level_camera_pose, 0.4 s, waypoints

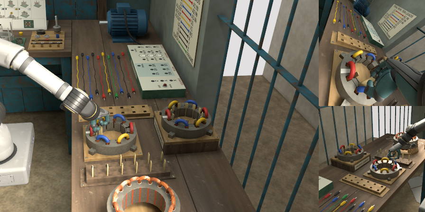R -155 745 1005, 3 100 5, 59 -6 81, 2, tips 14 28 90, 15 51 91, 5 36 60. Base. Camera 1637, 4 53 85, 100 -7 0
R461686501503600505559494581002t500500500i500500500m500500500 B500500500

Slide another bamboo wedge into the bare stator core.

R461682501503600504566495575000t500505501i500496501m500500502
